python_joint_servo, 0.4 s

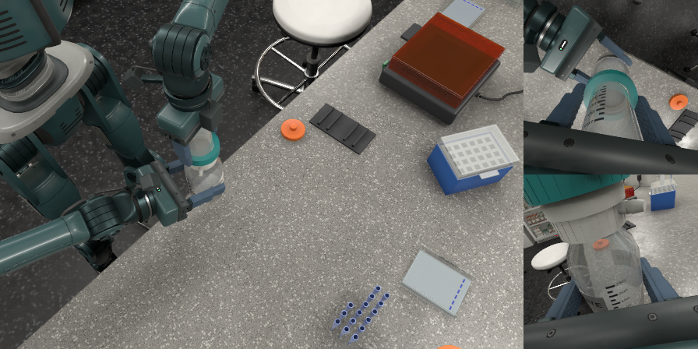R joints 53 46 -89 108 -102 -2 -20, 449 -1 994, 41 88 -24, 91 -42 -1, 68. L joints 100 13 -95 89 -80 88 -103, 446 -7 1108, 0 0 -100, -3 100 0, 66. Torso joints 498. Base. Camera 746 -326 1743, -24 44 -87, 86 51 2
right.servo_j([0.919, 0.807, -1.545, 1.883, -1.782, -0.036, -0.355])
right.gripper.move(0.068)
left.servo_j([1.748, 0.225, -1.656, 1.556, -1.397, 1.530, -1.796])
left.gripper.move(0.066)
torso.move(0.498)
base.move(0.000, 0.000, 0.000)

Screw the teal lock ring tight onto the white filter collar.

right.servo_j([0.915, 0.810, -1.528, 1.893, -1.779, -0.017, -0.357])
right.gripper.move(0.059)
left.servo_j([1.728, 0.226, -1.644, 1.565, -1.430, 1.535, -2.167])
left.gripper.move(0.057)
